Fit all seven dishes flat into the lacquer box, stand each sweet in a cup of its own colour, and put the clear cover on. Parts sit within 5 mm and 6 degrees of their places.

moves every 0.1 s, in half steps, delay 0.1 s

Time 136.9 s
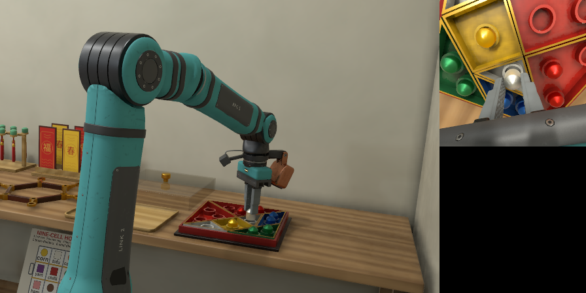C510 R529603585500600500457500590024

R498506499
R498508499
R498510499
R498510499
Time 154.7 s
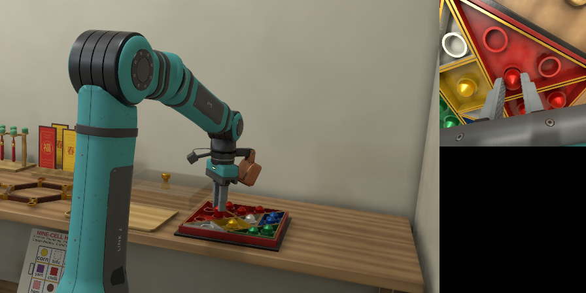C510 R507605591500600500457500590024

R498512499
R498512499
R501510498
R501506498
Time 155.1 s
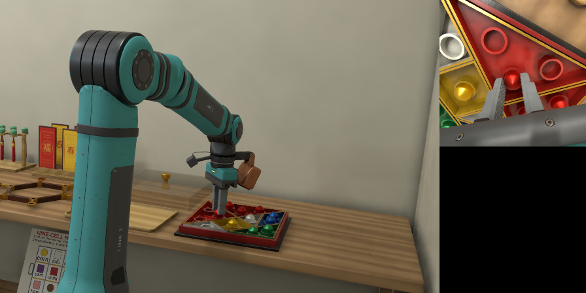C510 R507607591500600500457500590024

R501504498
hold
hold
R498500499500500500507
hold
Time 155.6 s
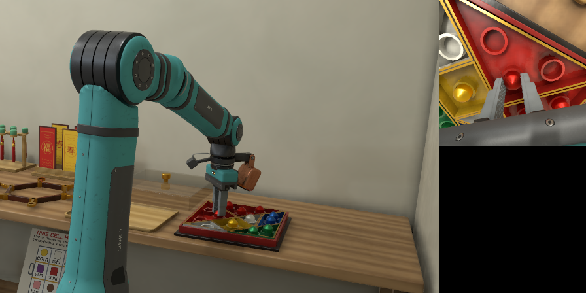C510 R507608591500600500457500590024

hold
hold
R501494498
R501480498
R498464499
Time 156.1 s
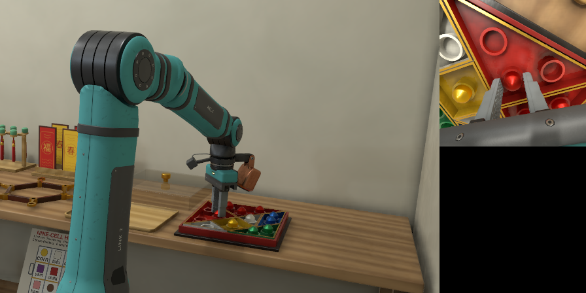C510 R507608591500600500457500590031

R486452502
R470450508
R440464518
R413478530
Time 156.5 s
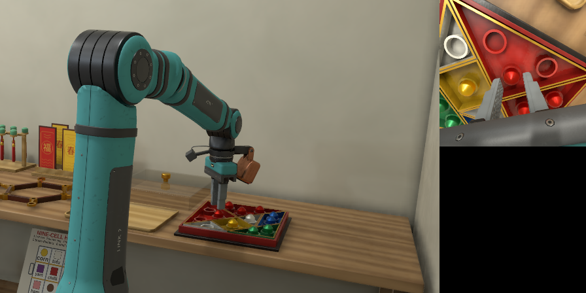C510 R506602591500600500457500590031

R389492538
R375496545
R368498546
R365498547
